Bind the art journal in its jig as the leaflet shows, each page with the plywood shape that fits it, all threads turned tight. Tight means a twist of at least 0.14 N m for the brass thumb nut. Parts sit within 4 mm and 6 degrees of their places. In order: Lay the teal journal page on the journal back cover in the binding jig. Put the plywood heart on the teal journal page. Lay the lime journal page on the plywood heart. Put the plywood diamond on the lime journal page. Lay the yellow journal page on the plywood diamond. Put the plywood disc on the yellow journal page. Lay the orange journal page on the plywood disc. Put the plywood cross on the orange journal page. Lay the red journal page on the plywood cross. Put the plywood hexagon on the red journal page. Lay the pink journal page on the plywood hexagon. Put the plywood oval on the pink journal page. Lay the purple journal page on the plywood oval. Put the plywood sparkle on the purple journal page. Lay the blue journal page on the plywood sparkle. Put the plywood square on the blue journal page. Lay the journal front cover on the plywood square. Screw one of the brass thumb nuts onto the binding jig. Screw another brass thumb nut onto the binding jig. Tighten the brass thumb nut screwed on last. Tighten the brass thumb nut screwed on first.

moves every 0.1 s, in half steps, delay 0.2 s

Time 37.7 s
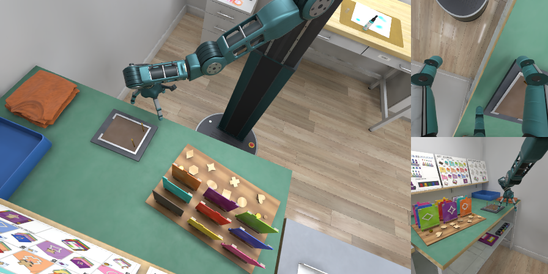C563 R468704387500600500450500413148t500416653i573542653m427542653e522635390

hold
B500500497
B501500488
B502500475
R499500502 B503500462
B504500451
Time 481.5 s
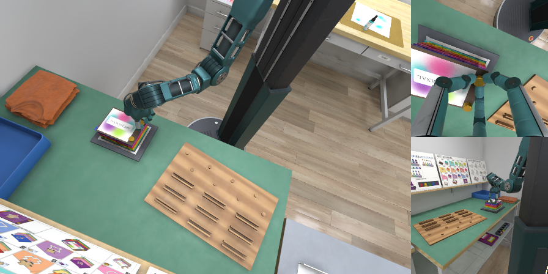C563 R462696356500600500582500443015t500484651i513508651m487508651e526647388

R500498500500516500500i472481477m528481477
Ri472481477m528481477
Ri472481477m528481477
Ri472481477m528481477
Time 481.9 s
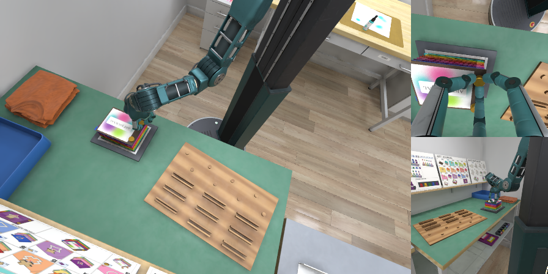C563 R462696356500600500571500430015t500484651i513508651m487508651e524646387

Ri472481477m528481477
Ri472481477m528481477
Ri472481477m528481477
Ri472481477m528481477
Ri472481477m528481477
R499498502500504500500i472481477m528481477
R499498502500516500500i472481477m528481477
R499498502500530500500i472481477m528480477
R500498500502538499500i472481477m528480476
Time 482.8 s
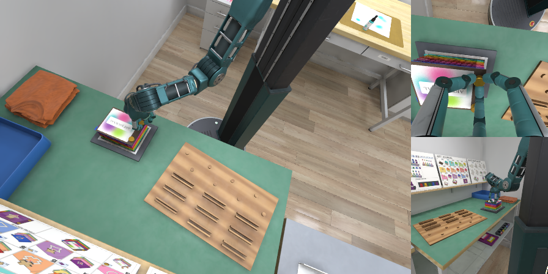C563 R462696356500600499570500429015t500484651i514508651m487508651e524645386

R502498501502536499500i472481477m528480476
R501498502500524500500i472481477m528480477
R501498502500514500500i472481477m527481477
Ri472481477m525482479
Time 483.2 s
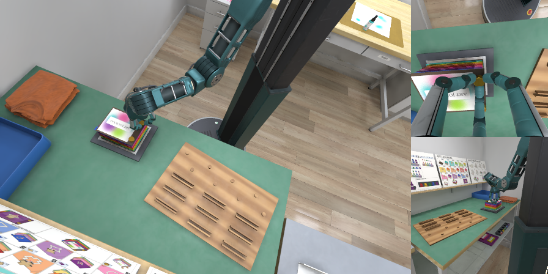C563 R462696356500600500552500415015t500483652i514508651m488507650e521643384

Ri472480477m525482479
Ri472480477m525482479
Ri472480477m525482479
Ri472480477m525482479
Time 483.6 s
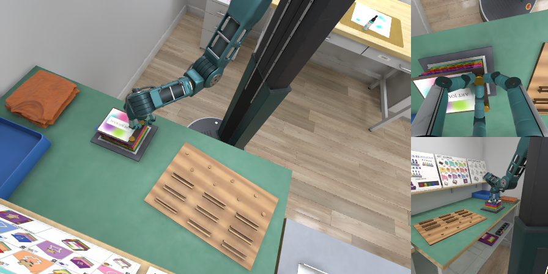C563 R462696356500600500549500413015t500482652i514508651m488507651e521643383

Ri472480477m525482479
Ri472479477m525482480
Ri472479477m525482480
Rt500520490i478484484m519486486
Rt500507497i492494496m507495496
R501498502500498500500t500499500i501500500m499500500
R501498504500496500500t500499500
R501500502498486499500t500498500i501500500m499501500
R501500502498450499500t500498499i501501499m499501499
R502500501500410500500t500498499
R501500502500388500500i501501499
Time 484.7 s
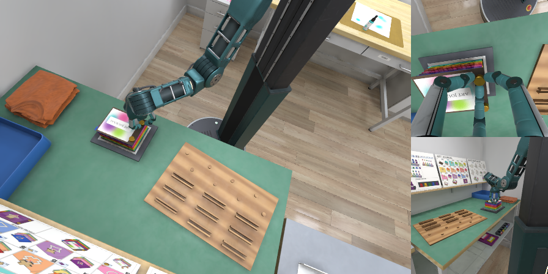C563 R462695356500600500556500417021t500480652i517510652m486508651e523645385

R502500501500382500500t500500501
R500500500500382500500t500501500
R500500500499388502500
R498500499498424501500
